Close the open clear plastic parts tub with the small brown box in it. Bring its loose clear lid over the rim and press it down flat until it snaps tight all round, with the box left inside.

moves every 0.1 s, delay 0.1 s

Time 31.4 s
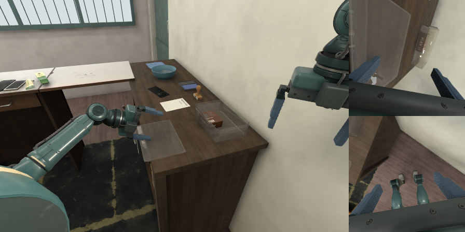C535 R569561320500600500589500455110e608520258 L482606382584546528544411514110e405590299

L494485498501500496460
L487486495502500492460
L475493492504500488460
L464501489505500484460
L461513488506500483460
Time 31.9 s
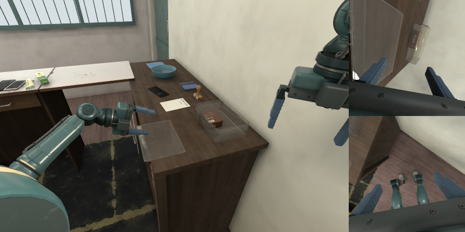C535 R569561319500600500589500455110e608520257 L476600380589536530534407511079e402592293

L465523489506500483460
L474530492505501484464
L484534495504501486500
L499533499503500491500
L511528503
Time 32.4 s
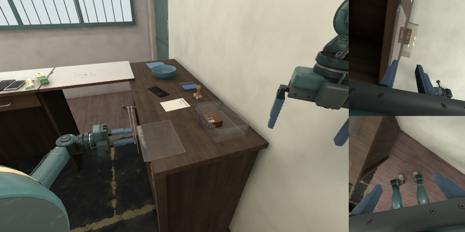C535 R569561320500600500589500455110e608520257 L460612375595504531504400502033e410605282

L516517505
L515507505
L509502503
hold
hold
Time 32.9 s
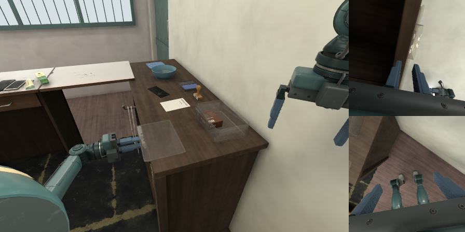C535 R569561319500600500589500455110e608520257 L466621376595501531501400500024e417608285

L501500500
L503500501
hold
hold
L500500500500500500476
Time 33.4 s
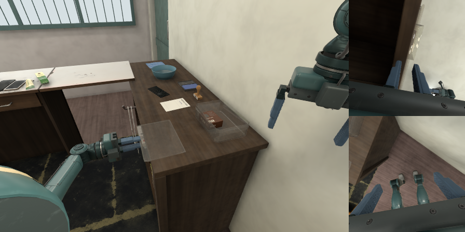C535 R569561319500600500589500455110e608520257 L467620377595501531501400500024e417608285

hold
hold
hold
hold
hold
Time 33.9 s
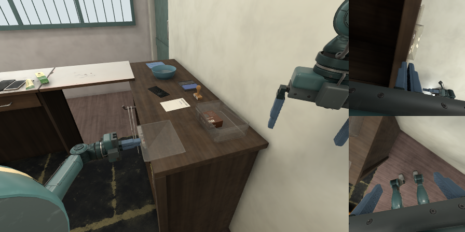C535 R569561319500600500589500455110e608520257 L467620377595501531501400500003e417608285

hold
hold
L500499500
L501490500
L502479501
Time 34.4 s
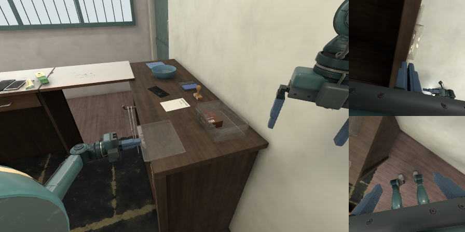C535 R569561319500600500589500455110e608520257 L467620377595501531501400500002e417608285

L508467503
L517460505
L527463508e498495510
L534470511500500499500e505496515
L539479513e513498518
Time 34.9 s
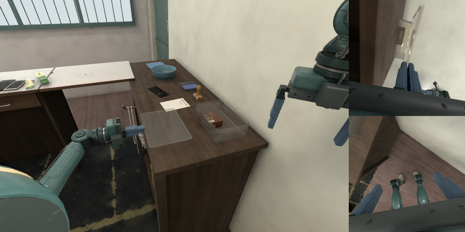C535 R569561320500600500589500455110e608520258 L474603379595501531501400501002e414605287

L543485514
L545491514
L545494514
L545497515
L545499515
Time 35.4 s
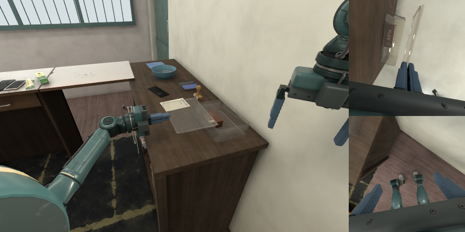C535 R569561319500600500589500455110e608520257 L498595387595501531501400500002e425605298

L545501515
L545502515
L542504513
L537505511
L528506509
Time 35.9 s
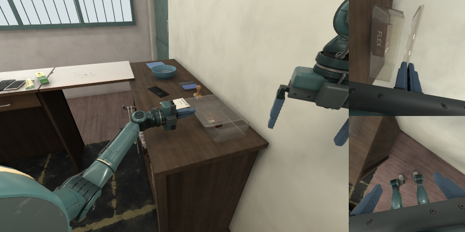C535 R569561319500600500589500455110e608520257 L523596395595501531501400500002e443603308

L519505507
L510503503
hold
hold
hold
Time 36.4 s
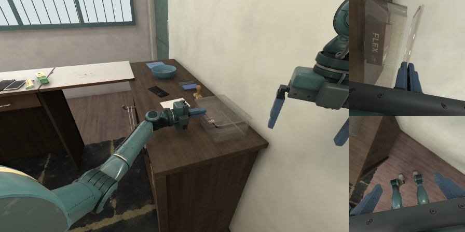C535 R569561319500600500589500455110e608520257 L532598398595501531501400500002e451601311

hold
hold
L499500500
hold
hold
